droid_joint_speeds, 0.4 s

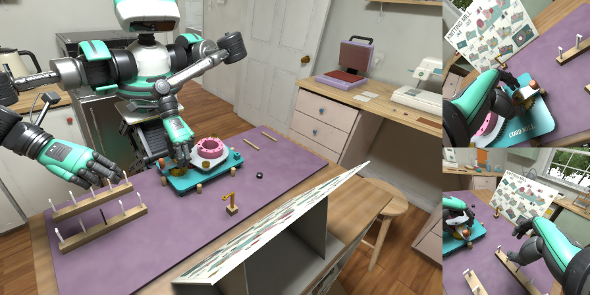R joints 99 80 -86 90 130 -56 -21, 523 -330 178, -1 46 -89, 88 43 21, 37, tips 15 21 124, 24 73 126, 6 72 125, -10 40 66, -21 39 59. L joints 117 4 -107 96 69 -75 100, 467 -121 98, 1 -3 -100, -100 -3 -1, 44, tips 15 -17 124, 24 -76 126, 7 -76 125, -10 -41 61, -22 -40 56. Torso joints 226. Base. Camera 1005 -380 558, -64 52 -57, 61 79 4

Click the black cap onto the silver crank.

[0.01, 0.00, 0.01, 0.00, 0.00, -0.01, 0.01, 0.62, 0.000, 0.000, 0.000, 0.000, 0.000, 0.000, 0.000, 0.000, 0.000, 0.000, 0.000, 0.000, 0.000, 0.000, 0.000, 0.05, 0.01, 0.01, 0.00, 0.05, 0.00, -0.02, 0.59, 0.001, -0.013, 0.000, 0.000, 0.008, 0.000, 0.000, 0.006, 0.000, 0.000, 0.003, 0.008, 0.002, 0.003, 0.007, -0.004, 0.000, 0.000, 0.000]
